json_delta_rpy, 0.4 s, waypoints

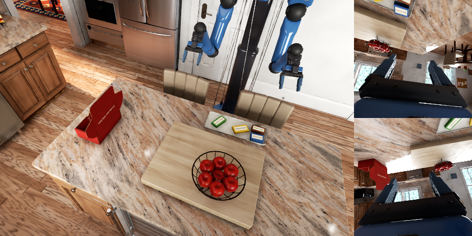R 533 -307 336, 77 4 -64, -5 100 1, 83. L 540 295 337, 75 15 -64, -20 98 0, 86. Base. Camera 1677 26 1123, -63 -22 -75, -37 93 4

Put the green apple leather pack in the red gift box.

{"right": {"position": {"x": 49.9, "y": 116.6, "z": -100.7}, "rotation": {"roll": 1.1, "pitch": 14.8, "yaw": -13.5}, "grip": 0.81}, "left": {"position": {"x": 62.3, "y": -27.5, "z": -101.5}, "rotation": {"roll": -2.7, "pitch": 14.7, "yaw": -2.6}, "grip": 0.95}, "base": {"forward": 0.0, "left": 0.4, "turn_left": 0.0}}
